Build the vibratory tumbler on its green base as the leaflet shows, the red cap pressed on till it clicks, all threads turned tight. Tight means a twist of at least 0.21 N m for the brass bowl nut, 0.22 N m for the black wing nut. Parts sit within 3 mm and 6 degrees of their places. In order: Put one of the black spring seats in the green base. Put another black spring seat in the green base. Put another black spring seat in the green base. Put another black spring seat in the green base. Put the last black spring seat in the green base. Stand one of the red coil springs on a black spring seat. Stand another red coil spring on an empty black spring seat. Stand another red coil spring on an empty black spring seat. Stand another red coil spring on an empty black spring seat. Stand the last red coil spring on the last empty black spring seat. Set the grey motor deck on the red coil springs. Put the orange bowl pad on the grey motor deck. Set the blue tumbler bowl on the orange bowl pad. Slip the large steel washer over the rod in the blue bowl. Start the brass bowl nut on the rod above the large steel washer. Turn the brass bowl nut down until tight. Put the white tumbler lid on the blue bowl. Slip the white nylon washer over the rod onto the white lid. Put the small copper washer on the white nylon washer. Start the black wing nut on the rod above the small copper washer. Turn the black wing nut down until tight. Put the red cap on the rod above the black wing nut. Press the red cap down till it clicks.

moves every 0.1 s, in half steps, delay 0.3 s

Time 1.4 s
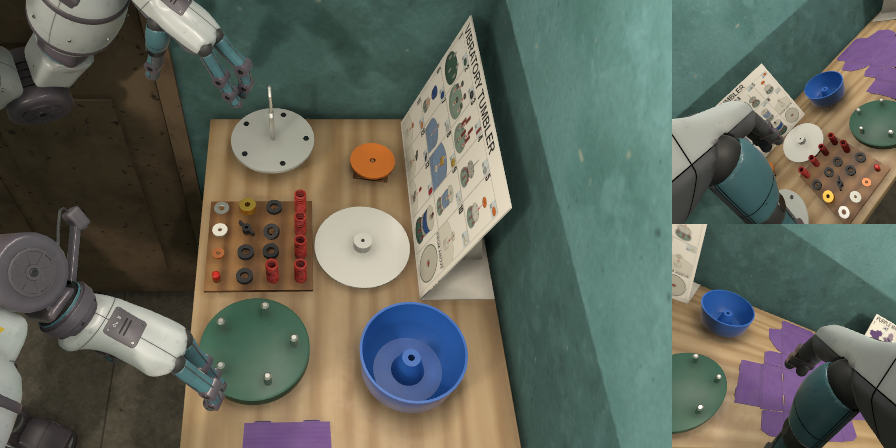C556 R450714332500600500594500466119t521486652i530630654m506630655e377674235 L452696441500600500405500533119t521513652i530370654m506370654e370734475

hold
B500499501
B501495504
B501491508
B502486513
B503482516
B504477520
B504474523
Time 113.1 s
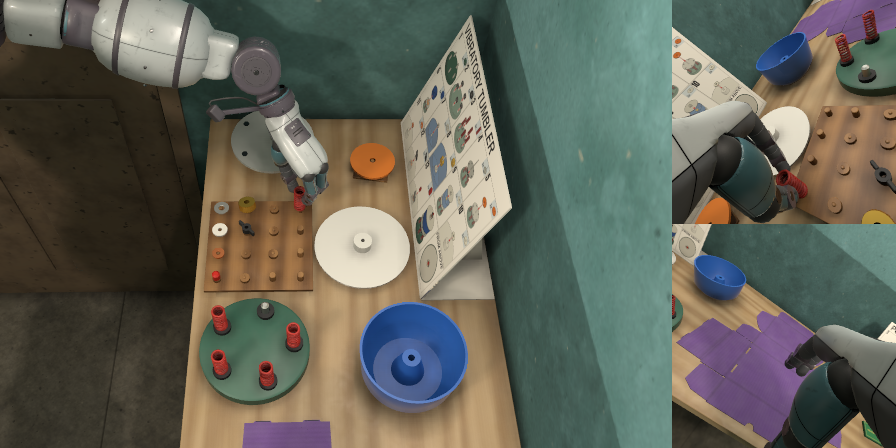C556 R447726273500600500600500507119t521486652i530630654m506630654e384727176 L492758438502600501427501568006t522461653i525424655m509446585e366675459

L475486398m500500497e487486509
L475486392e494488505
L473490391498502501500m500499498e499492502
L473488391e504492499
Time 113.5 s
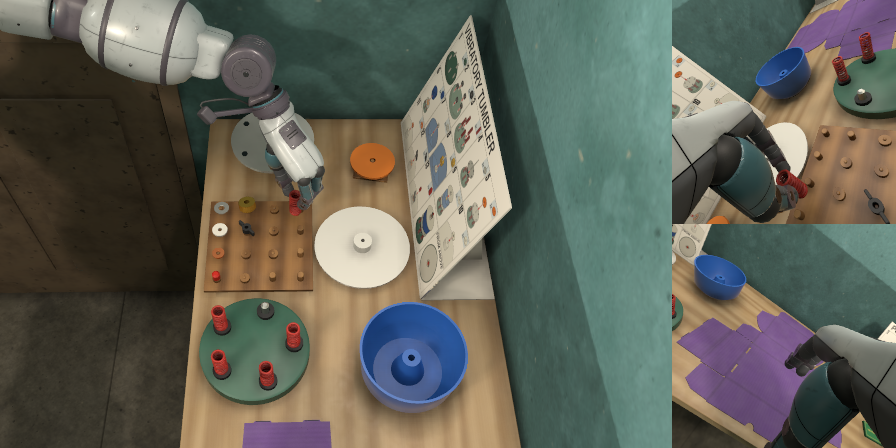C556 R447726273500600500600500507119t521486652i530630654m506630654e383727176 L489752424502600502427500568006t522461653i525424655m509446581e363670461

L473490396e507494498
L477488405e509494497
L480492416
L483494432
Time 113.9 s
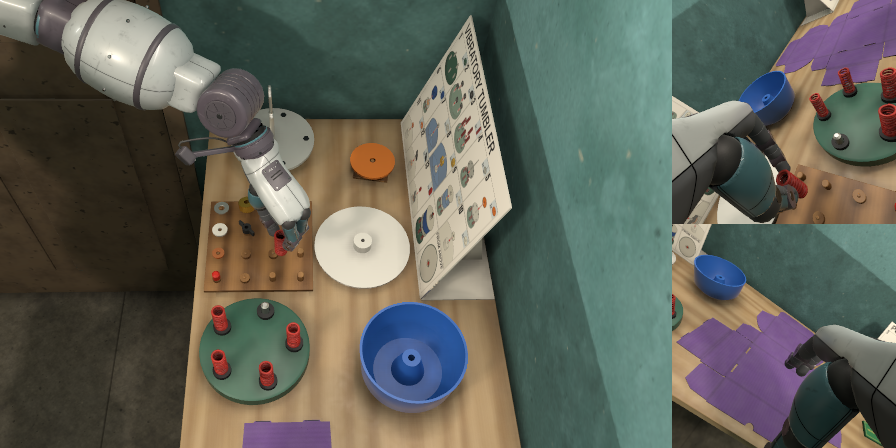C556 R447726273500600500600500507119t521486652i530630654m506630654e384727176 L484749401502600501427501569006t522461653i525424655m509445579e364669461

L487498448
L493504469
L496512484
hold
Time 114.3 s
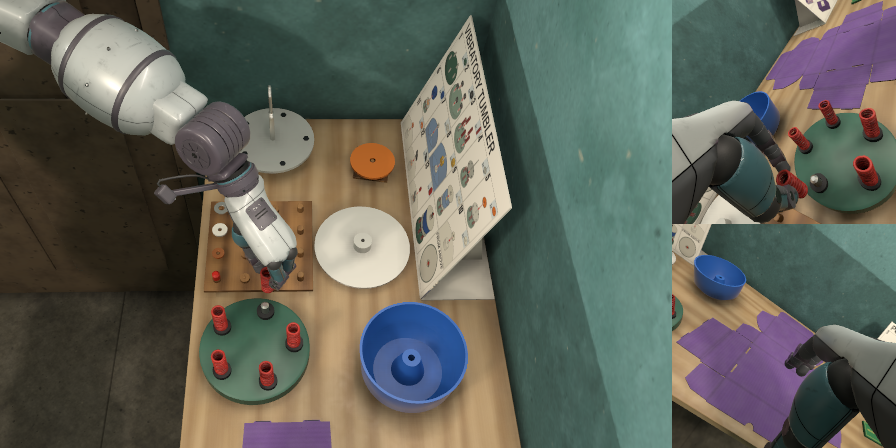C556 R447726273500600500600500507119t521486652i530630654m506630654e384727176 L479748385502600501427501569006t522461653i525424655m509445579e366669460

L499504498
L500500500
hold
hold
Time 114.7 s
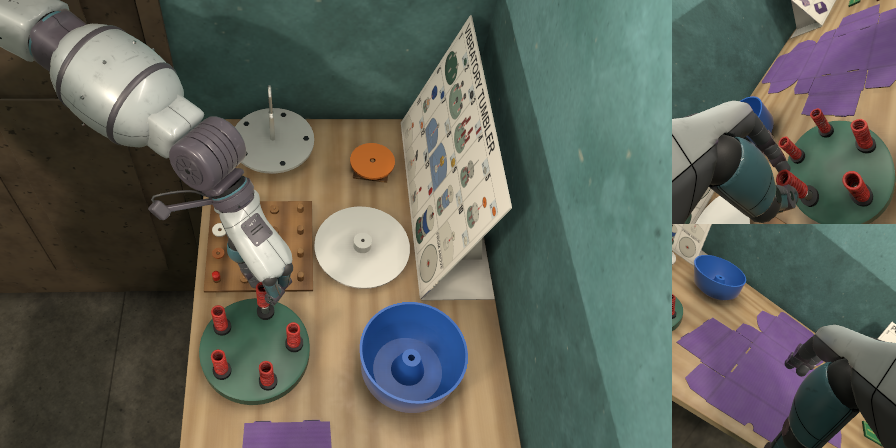C556 R447726273500600500600500507119t521486652i530630654m506630654e384727176 L479749381502600501427501569006t522461653i525424655m509445579e367669459

L499504502
L499510502
L499512502
L500514500
L500518500
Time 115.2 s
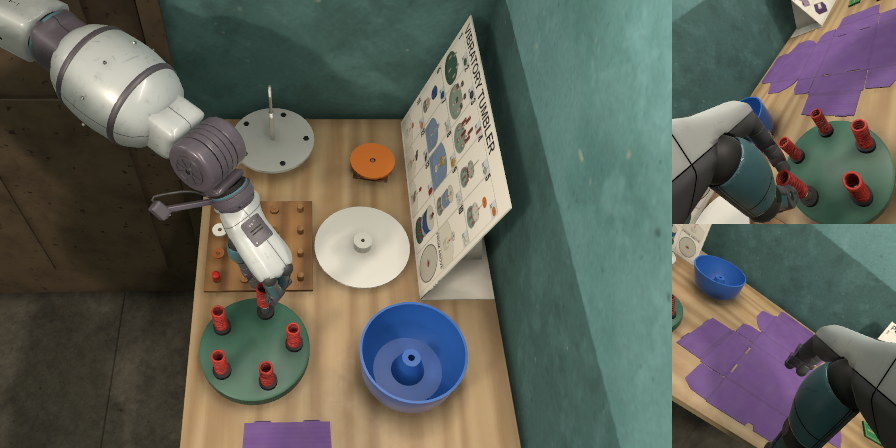C556 R447726273500600500600500507119t521486652i530630654m506630654e384727176 L479750381502600501427501569006t522461653i525424655m509445579e367670459

L500522500
L500518500
L500514500e505498497
L500508500
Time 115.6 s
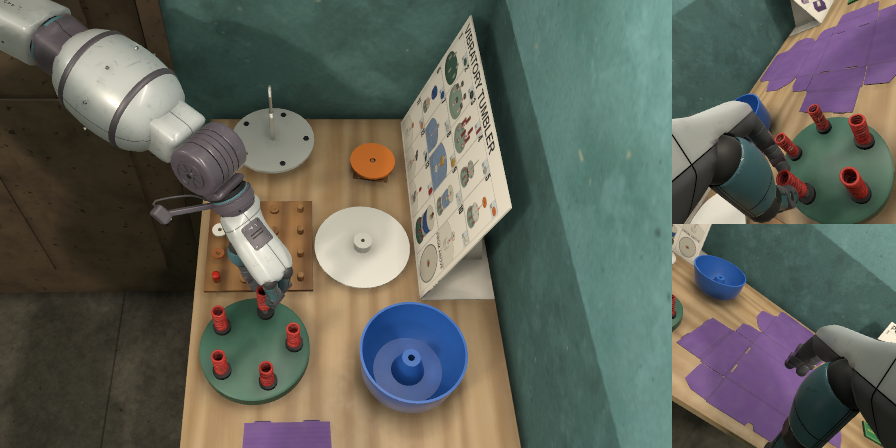C556 R447726273500600500600500507119t521486652i530630654m506630654e384727176 L479754381502600501427501569006t522461653i525424655m509445579e367671458

hold
hold
Lt502491498i501509498
Lt500499500i500501500
